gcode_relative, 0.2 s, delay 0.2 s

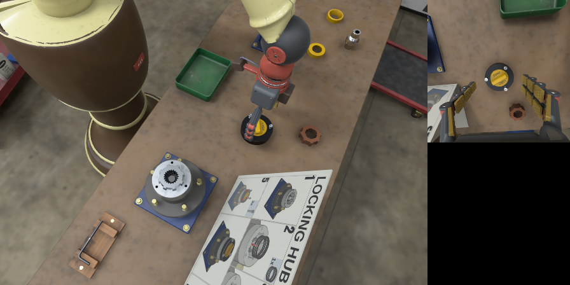R 625 -109 75, 0 -1 -100, 17 98 -1, 110. Camera 629 -487 726, -13 38 -91, 94 35 1

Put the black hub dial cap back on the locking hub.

G91 G1 X-0.8 Y0.9 Z-11.4
